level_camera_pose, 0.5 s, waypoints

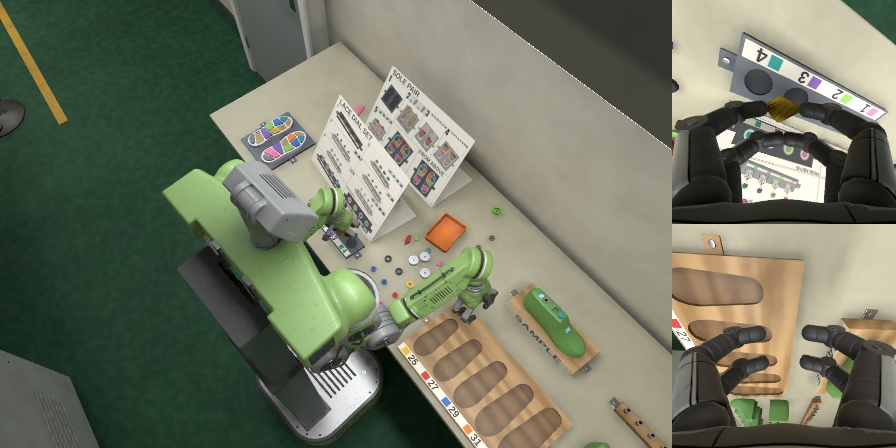R 291 1478 497, 13 98 -16, 77 0 64, 34, tips 18 -25 131, 18 25 131, -18 25 130, -18 -25 131. L -97 1527 813, 10 98 17, -87 0 50, 29, tips 18 22 131, 18 -24 131, -18 -6 130, -18 6 130. Base. Camera 1593, -7 88 48, 100 8 0
R573869374513598484577500564034t500500500i500500500m500500500r500500500 L476882453510598517413500550029t500500500i500500500m500500500r500500500 B500500500

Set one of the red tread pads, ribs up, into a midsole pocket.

R557877407520598496519500598034 L476882453510598517413500550015t500496498i500505498m500503498r500497498
